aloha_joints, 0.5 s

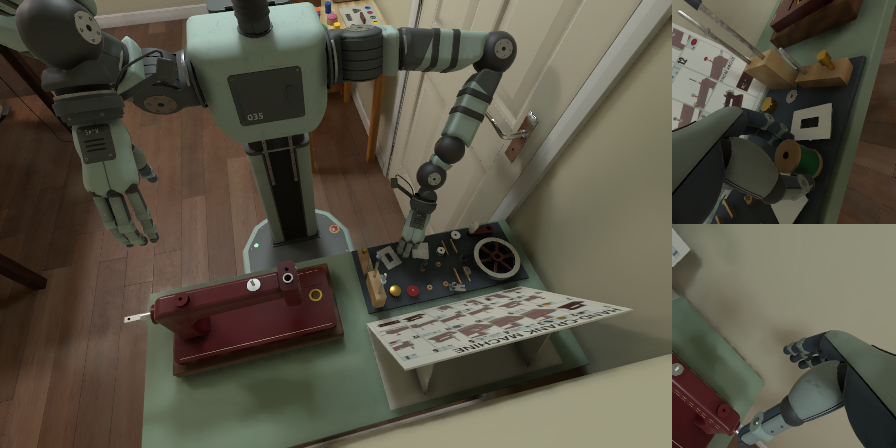R joints 161 38 65 111 78 -24 -21, 437 -184 478, 0 0 -100, 100 0 0, 81, tips 13 -10 103, 18 89 104, 3 90 105, -11 90 102. L joints 108 82 28 126 10 19 -101, 362 279 38, 0 -2 -100, -86 51 -1, 38, tips 13 -14 104, 20 -64 105, 5 -64 105, -8 -33 52. Torso joints 782. Base. Camera 750 -7 849, -52 13 -85, 24 97 0
[1.880, 1.435, 0.493, 2.197, 0.180, 0.327, -1.762, 0.47, 0.013, -0.014, 0.104, 0.020, -0.064, 0.105, 0.005, -0.064, 0.105, -0.008, -0.033, 0.052, 2.813, 0.662, 1.127, 1.930, 1.355, -0.411, -0.363, 1.00, 0.013, -0.010, 0.103, 0.018, 0.089, 0.104, 0.003, 0.090, 0.105, -0.011, 0.090, 0.102, 0.782, 0.000, 0.000, 0.000]

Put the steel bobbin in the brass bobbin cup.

[2.004, 1.534, 0.539, 2.260, 0.376, 0.321, -1.720, 0.47, 0.012, -0.014, 0.104, 0.020, -0.064, 0.105, 0.005, -0.064, 0.105, -0.008, -0.034, 0.055, 2.812, 0.661, 1.127, 1.928, 1.354, -0.411, -0.364, 1.00, 0.013, -0.010, 0.103, 0.018, 0.089, 0.104, 0.003, 0.090, 0.105, -0.011, 0.090, 0.102, 0.782, 0.000, 0.000, 0.000]
